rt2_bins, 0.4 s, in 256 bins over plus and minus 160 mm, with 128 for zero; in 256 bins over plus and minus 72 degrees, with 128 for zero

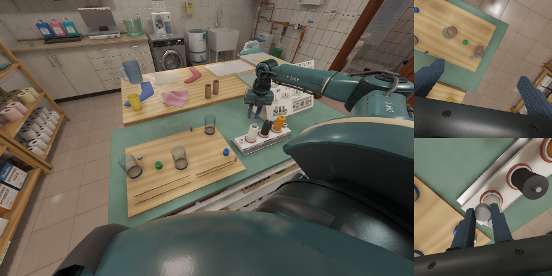R 418 -529 161, 0 1 -100, -65 -76 -1, 23. L 416 29 569, 0 0 -100, 0 100 0, 110. Base. Head -34 46. Camera 96 -46 564, 57 -39 -72, -57 -82 0

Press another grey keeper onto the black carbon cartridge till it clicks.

0 96 82 140 129 128 129 228 128 128 128 128 128 128 0 128 128 128 128 128
